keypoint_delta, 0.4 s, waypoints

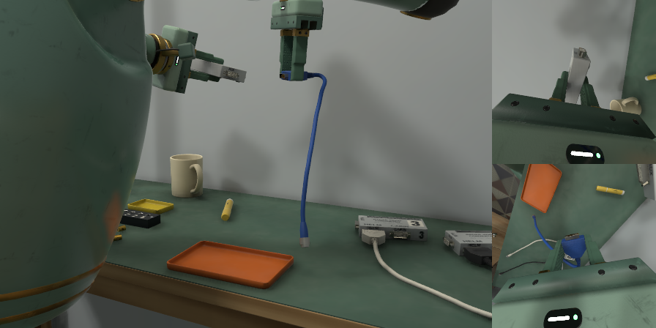R 79 10 877, -5 100 4, -32 -5 95, 39. L -62 4 985, 71 18 68, -24 97 0, 23. Camera 311, 0 19 98, 100 0 0

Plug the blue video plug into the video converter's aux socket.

R485500512450494501504502486 L500500500505477500494521500
